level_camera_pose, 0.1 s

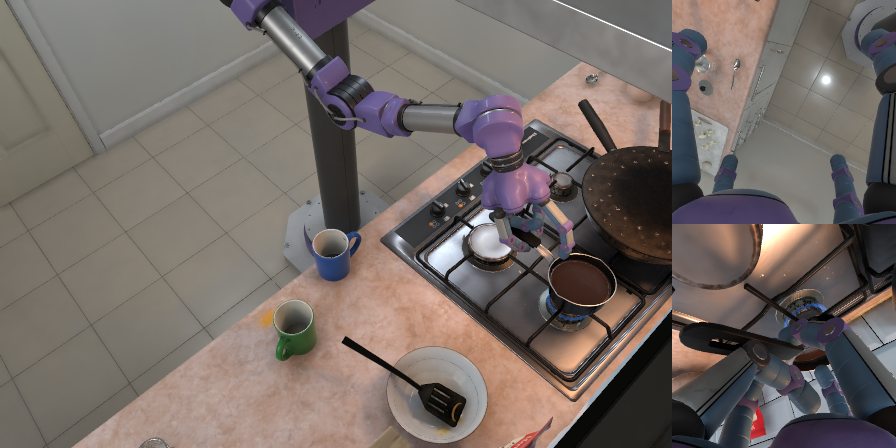R 319 947 664, 30 86 -40, 62 -50 -61, 22, tips 0 31 117, 9 -4 173, 0 72 179, -9 -4 173. L 385 641 1444, 13 95 -27, -95 3 -32, 195, tips 0 110 179, 110 0 179, 0 -110 179, -110 0 179. Camera 1061, -6 79 61, 100 8 0
R580737416530586460562450439022t500500500i500500500m500500500r500500500 L596660611513595473405503468195t500500500i500500500m500500500r500500500

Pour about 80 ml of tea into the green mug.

R580736416531586459561449440024t500498503i491505495r507505495
